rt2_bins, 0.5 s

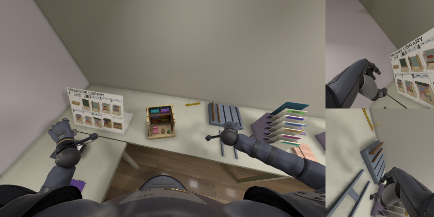R 416 -423 98, -7 -62 -78, 99 -15 3, 12, tips 15 27 124, 16 66 125, 6 43 74, -10 41 66, -21 39 60. L 400 478 220, 54 45 -71, -54 -45 -71, 28, tips 14 -18 124, 15 -76 126, 6 -44 74, -10 -40 66, -21 -39 60. Base. Head 0 52. Camera 125 0 722, 61 0 -79, 0 -100 0

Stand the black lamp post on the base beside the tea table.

0 125 40 140 96 131 114 221 128 128 128 128 128 128 128 128 128 128 128 128 128 128 128 128 128 128 128 128 128 182 128 128 128 128 128 128 128 128 128 128 128 128 128 128 128 128 128 128 128 128
